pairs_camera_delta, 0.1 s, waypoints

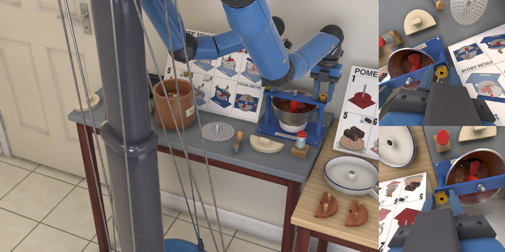R 462 -104 1768, 3 83 56, -89 -24 39, 37. L 288 -147 1841, 2 83 56, -52 -47 71, 37. Base. Camera 1087, -3 -83 -56

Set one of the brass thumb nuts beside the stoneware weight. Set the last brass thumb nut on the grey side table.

R: position x=+0 y=+0 z=+0 rotation rx=+0.0 ry=-0.2 rz=-0.1 grip=-37 | L: position x=+0 y=-1 z=+1 rotation rx=+0.0 ry=-0.2 rz=-0.2 grip=-37 | base forward=+0 left=+0 turn_left=+0.0
